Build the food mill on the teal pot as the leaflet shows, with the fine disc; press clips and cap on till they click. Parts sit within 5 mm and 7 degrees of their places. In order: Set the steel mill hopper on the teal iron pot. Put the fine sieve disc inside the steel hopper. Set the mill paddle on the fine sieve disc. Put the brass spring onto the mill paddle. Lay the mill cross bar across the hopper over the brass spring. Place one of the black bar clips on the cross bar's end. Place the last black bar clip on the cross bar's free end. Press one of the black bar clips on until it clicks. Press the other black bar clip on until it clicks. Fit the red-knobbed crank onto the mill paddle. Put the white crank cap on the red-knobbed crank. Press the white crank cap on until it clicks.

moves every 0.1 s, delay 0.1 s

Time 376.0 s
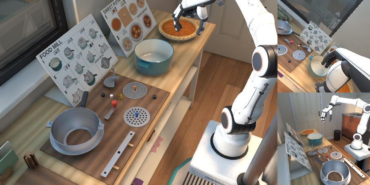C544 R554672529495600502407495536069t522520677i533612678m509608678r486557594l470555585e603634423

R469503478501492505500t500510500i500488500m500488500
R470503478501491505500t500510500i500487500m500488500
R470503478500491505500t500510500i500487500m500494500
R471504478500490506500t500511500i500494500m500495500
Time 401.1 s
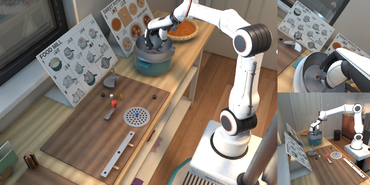C544 R519712555491600501412492547025t521544677i534590678m509590678r486557594l469555584e596634451

R469464477500499499500
R464473473500499498500
R461482470500499498500
R457487468499500498500
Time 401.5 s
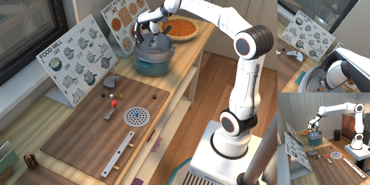C544 R505698545494600501412494547029t521541677i534592678m509592678r486557594l470555584e595634447

R458493469499500498500
R457497468500499499500
R457501468500499499500
R458505468500499499500
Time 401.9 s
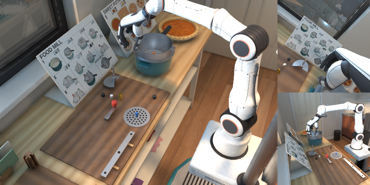C544 R486696532498600500411498546030t521541677i534592678m509592678r486557594l470555584e592634447

R460510469500499499500
R465515473
R473517480
R484517487499500500500
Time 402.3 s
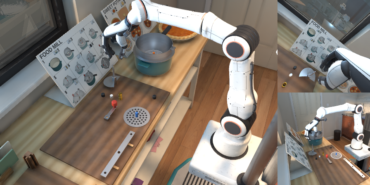C544 R469701519500600500411500546030t521541677i534592678m509592678r486557594l470555584e586635449

R494513494
hold
R501500500
hold
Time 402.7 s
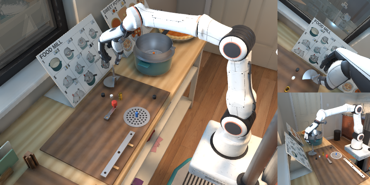C544 R466706517501600500411501546030t521541677i534592678m509592678r486557594l470555584e583636449

hold
R503507500
R504515501500500501500
R503523501
R502527500
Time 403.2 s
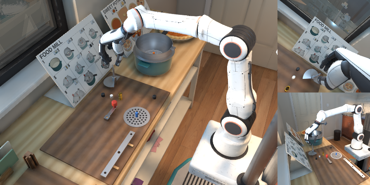C544 R467709517500600500411500546030t521541677i534592678m509592678r486557594l470555584e583636449

R502531500
R502531500
R501530500
R501528499
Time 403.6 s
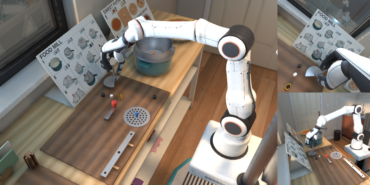C544 R467722517500600499411500546030t521541677i534592678m509592678r486557594l470555584e582636450

R501521499
R501513500t500504500i500497500m500497500
R501506500t500507500i500494500m500494500
R501503500
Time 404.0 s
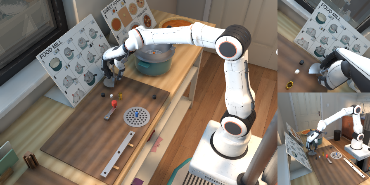C544 R467732517500600500411500546028t521542677i534591678m509591678r486557594l470555584e580637452

Rt500505500i500494500m500494500
Rt500505500i500494500m500494500
Rt500500499i500494500m500498500
Rt501504498i499498499m500498498
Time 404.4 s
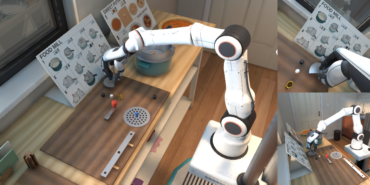C544 R467733517500600500411500546015t521548677i534584679m509584679r486557594l470555584e580637452

Rt501512496i499496498m500495497r500501497l500501497
Rt502518495i498494497m499493496r500500496l501500496
Rt501513497i499495498m499494498r500500496l501501496
Ri499494498r500500496l501501496
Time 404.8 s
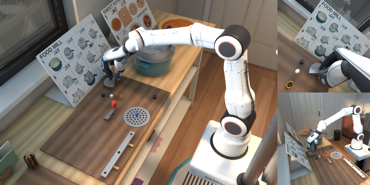C544 R467733517500600500411500546013t521550676i534583678m509584678r486557591l470556582e580637452

Rr500500496
Rr500501496l500501497
R501497500r500501496l500501497
R501490499
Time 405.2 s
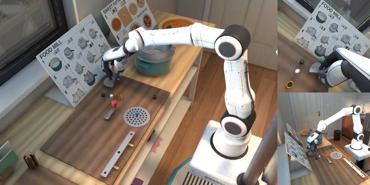C544 R467733517500600500411500546012t522550676i534583678m508584678r486557586l470557578e580637452

R501481499r499501496l500501497
R501473500m500493497l500501497
R502469501r499501497
R506460503t500512496i498493498r500502498
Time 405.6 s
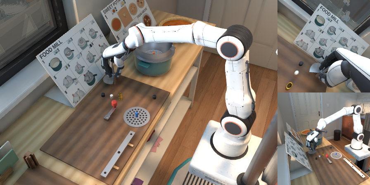C544 R467727517499600500411500546012t522551676i534583678m508584678r486558581l469559574e582636451

R510453507t500514495m500492496
R517450512t501516495i498492497m500491496r500502499
R523455516500500500500
R528461521
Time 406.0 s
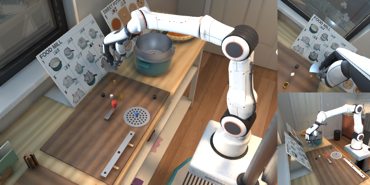C544 R471708520499600500411499546011t522551676i534583678m508584678r486560580l469559573e586635449

R533465525t500516495
R537472528500500500500
R540479529
R542485531
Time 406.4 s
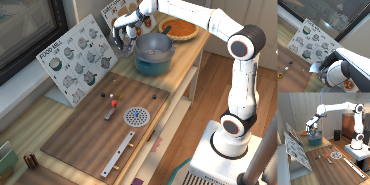C544 R484693530498600500411499546011t521551676i534583678m508584678r486561580l469559573e591634448

R543491532
R542500532
R542507532
R540516529500501499500
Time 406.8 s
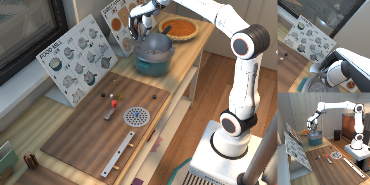C544 R502689544498600500411498546011t521551676i534583678m508584678r486561580l469559573e593634449

R536524526
R527532520
R518536513
R509531506
